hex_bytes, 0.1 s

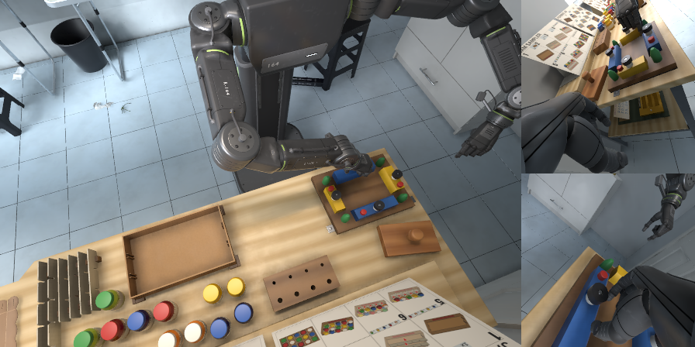R 296 806 406, 0 100 0, 97 0 23, 20, tips 13 19 104, 12 65 106, 5 37 62, -8 33 55, -18 33 49. L 641 771 458, 0 100 0, 65 0 76, 26, tips 13 -12 105, 13 -65 105, 5 -37 62, -8 -33 55, -18 -33 50. Base. Camera 845, -1 90 44, 100 1 0

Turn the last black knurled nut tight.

81B8B7805800800800CB78008008007FC7E37F68008008008008008008008008008047FD7FC800800800ADD8008008008008008008008008008008008008008008008027FE7FD
